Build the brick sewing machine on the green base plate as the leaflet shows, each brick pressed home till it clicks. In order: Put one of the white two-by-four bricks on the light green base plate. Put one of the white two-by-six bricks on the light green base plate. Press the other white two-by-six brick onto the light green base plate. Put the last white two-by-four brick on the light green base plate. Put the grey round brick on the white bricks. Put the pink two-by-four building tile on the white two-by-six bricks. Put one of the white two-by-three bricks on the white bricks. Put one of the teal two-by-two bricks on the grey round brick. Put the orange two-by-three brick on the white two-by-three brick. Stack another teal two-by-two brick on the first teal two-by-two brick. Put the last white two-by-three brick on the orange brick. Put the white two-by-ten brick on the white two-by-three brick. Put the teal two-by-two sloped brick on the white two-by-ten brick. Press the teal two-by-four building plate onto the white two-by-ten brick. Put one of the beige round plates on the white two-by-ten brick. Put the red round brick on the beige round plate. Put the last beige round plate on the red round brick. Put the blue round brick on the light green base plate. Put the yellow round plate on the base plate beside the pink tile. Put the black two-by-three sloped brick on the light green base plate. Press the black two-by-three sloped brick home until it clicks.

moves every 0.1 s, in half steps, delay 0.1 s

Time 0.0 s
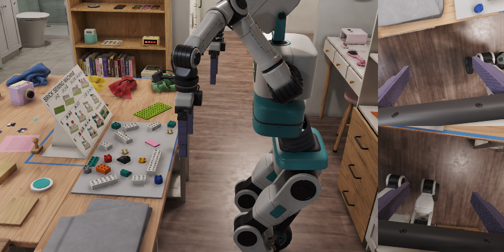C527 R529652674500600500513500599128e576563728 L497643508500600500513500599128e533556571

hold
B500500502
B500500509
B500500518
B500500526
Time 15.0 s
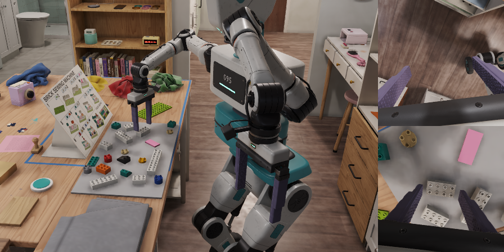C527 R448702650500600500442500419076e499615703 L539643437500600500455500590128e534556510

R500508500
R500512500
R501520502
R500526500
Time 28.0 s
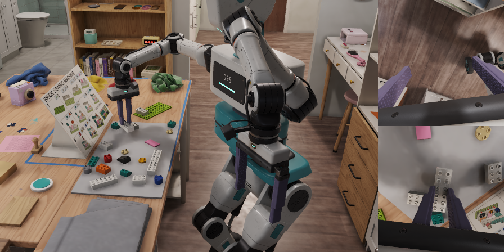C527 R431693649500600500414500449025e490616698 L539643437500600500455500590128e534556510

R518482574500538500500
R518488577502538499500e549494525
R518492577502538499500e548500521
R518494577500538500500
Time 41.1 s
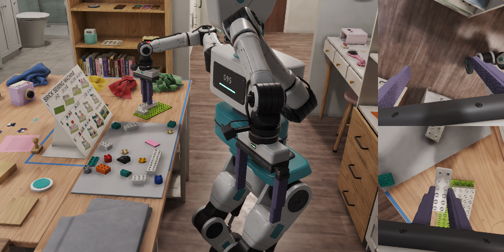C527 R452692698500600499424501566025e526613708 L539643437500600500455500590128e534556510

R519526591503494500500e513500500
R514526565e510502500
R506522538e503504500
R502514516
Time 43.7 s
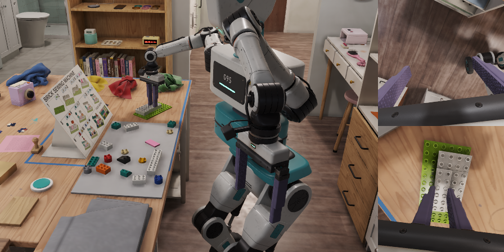C527 R455704716500600500422500563029e526614708 L539643437500600500455500590128e534556510

hold
hold
R500496500
R500492500500500500481
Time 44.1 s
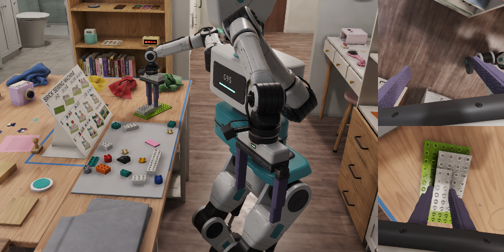C527 R455704716500600500422500563033e526614708 L539643437500600500455500590128e534556510

hold
hold
hold
hold
R500504500
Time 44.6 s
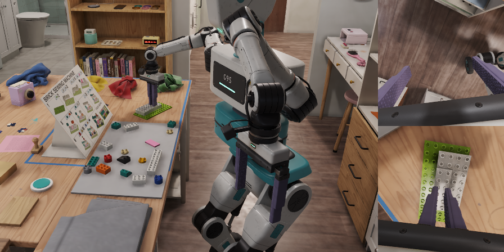C527 R455703716500600500422500563014e526614708 L539643437500600500455500590128e534556510

R498508501
R498510501
R500514500
R500520500
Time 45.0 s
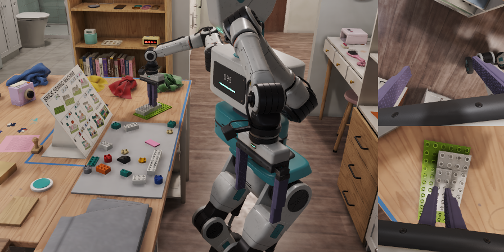C527 R455704716500600500422500563014e526614708 L539643437500600500455500590128e534556510

R500526500
R500532500
R500538500
R500540500
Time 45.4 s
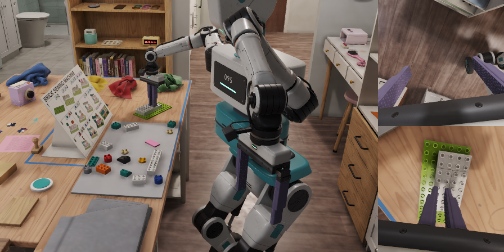C527 R455705716499600500422499563014e525614708 L539644437500600500455500590128e534556510

R500544500
hold
R495508504
hold
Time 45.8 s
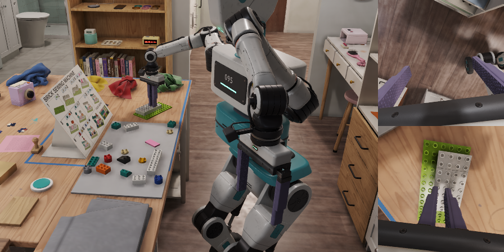C527 R455705716500600500422500563014e525614708 L539644437500600500455500589128e534556510

L497496502
hold
hold
hold
hold
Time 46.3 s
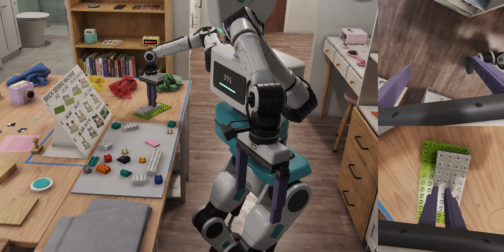C527 R454705716500600500422500563014e525614708 L539643437500600500455500590128e534556510

R502504499
R500494493
R496480485500498500540
R489470468500490500540
R482470453500480500540
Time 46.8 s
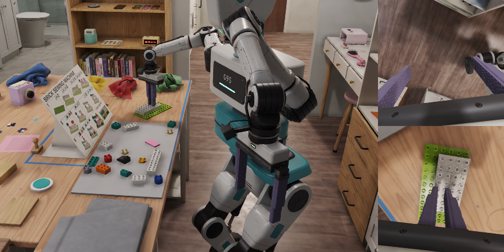C527 R453702714500600500421500562014e525613708 L539643437500600500455500590128e534556510

R480476447500470500540
R481482449500464500540
R481486449499462498540
R480488447499462498540
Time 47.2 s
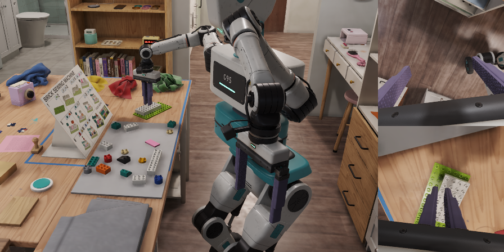C527 R448696701500600500408500538035e521612708 L539643437500600500455500590128e534556510

R481490449500464500540
R481492449498464501522
R481494449500462500500e476512498
R480496447500462500500e468508494
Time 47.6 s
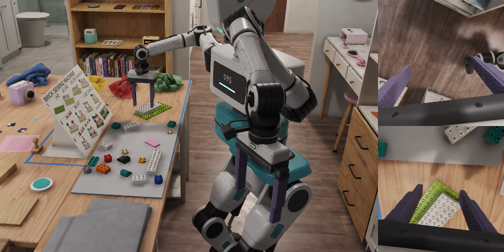C527 R444695690500600500401500511076e516613707 L539643437500600500455500590128e534556510

R480498447499464498500e469506496
R481500449499464498500
R479500448498462501500
R481502449500462500500
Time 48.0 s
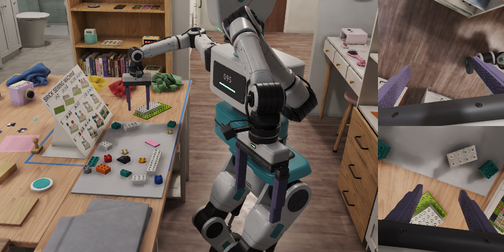C527 R440694680500600500401500486076e511614706 L539643437500600500455500590128e534556510

R481504449500462500500
R481508449500464500500
R481512449498464501500
R483518450498466501500
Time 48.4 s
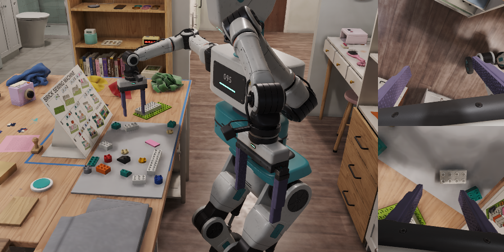C527 R436696668500600500410500456076e500615703 L539643437500600500455500590128e534556510

R487524462500480500500
R492526479500492500500
R496516491
hold
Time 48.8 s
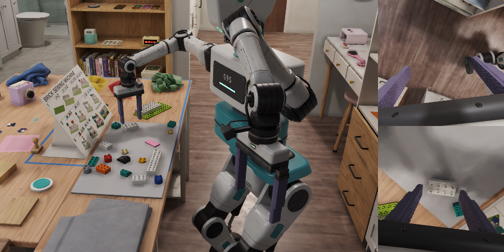C527 R434700662501600500415500447076e495616701 L539643437500600500455500590128e534556510

hold
hold
R500504500
R500508500
R500516500
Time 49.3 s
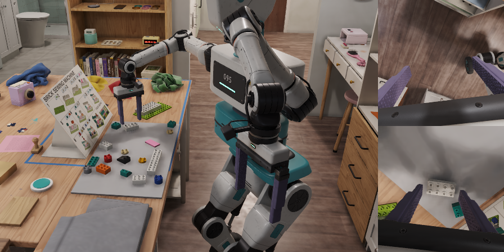C527 R433701662500600500415500447076e495616701 L539643437500600500455500590128e534556510

R500524500
R500526500
R500524500
R500518500
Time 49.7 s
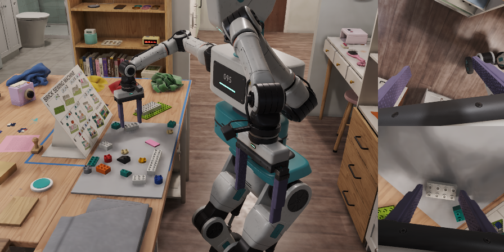C527 R433706662500600500415500447076e494616700 L539643437500600500455500590128e534556510

R500512500
hold
hold
R500500500500500500460
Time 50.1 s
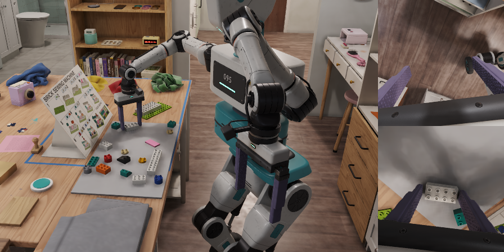C527 R433708662500600500415500447076e493616700 L539643437500600500455500590128e534556510

R500500500500500500460
R500500500500500500460
hold
R500500500500500500460
R500500500500500500490
R500500500500500500490
R500500500500500500490
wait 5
R503488508
